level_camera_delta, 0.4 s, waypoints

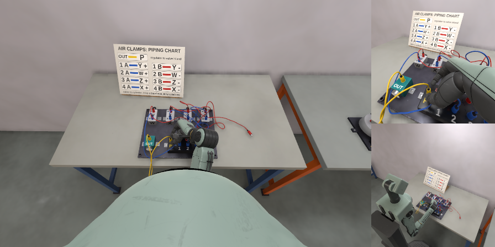R -62 725 405, -52 85 -5, -2 5 100, 15, tips 19 32 149, 20 79 151, 8 52 87, -13 48 83. Base. Head 0 56. Camera 811, 0 83 56, 100 0 0

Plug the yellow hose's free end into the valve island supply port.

R521444500500500500499t500500500i500499500m500500503r500500498 B500500500
